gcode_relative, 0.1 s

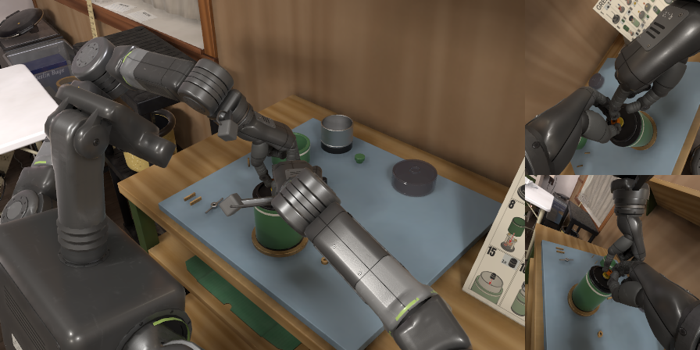R 404 -60 155, 23 29 -93, 60 71 37, 0, tips 33 78 95, 29 109 121, 5 40 64, -10 38 59, -22 37 54. L 437 2 164, 0 0 -100, -86 52 0, 9, tips 15 -33 124, 24 -56 126, 6 -58 125, -10 -43 56, -22 -42 51. Base. Camera -84 -587 745, 52 62 -59, 74 -67 -6

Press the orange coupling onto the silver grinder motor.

T1 G91 G1 X1.0 Y1.1 Z-1.2
T2 G91 G1 X0.0 Y0.0 Z0.0 A0.0 B0.0 C0.0 S0.0
